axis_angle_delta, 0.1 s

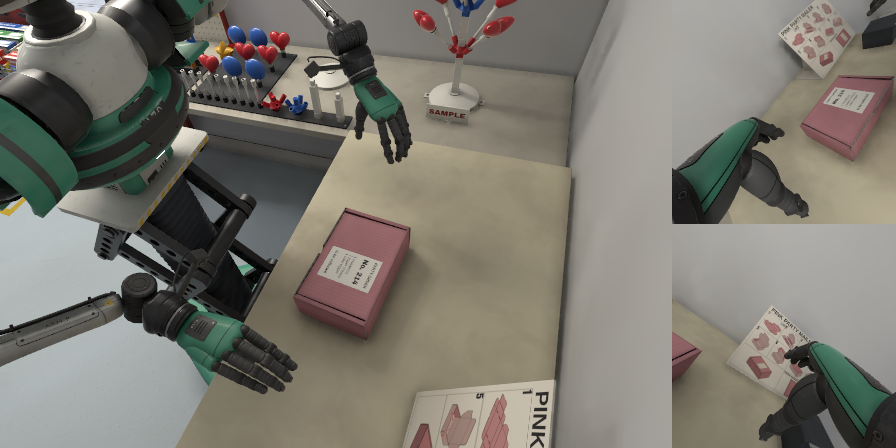R 407 -277 160, 61 -9 -79, 79 -7 61, 96, tips 15 -12 123, 21 106 124, 4 106 126, -13 107 122, -27 101 104. L 439 214 185, 2 -15 -99, -83 55 -10, 96, tips 15 13 122, 21 -102 125, 4 -106 126, -13 -107 121, -28 -104 103. Base. Camera 642 -407 773, -29 54 -79, 93 34 -11

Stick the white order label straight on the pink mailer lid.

done
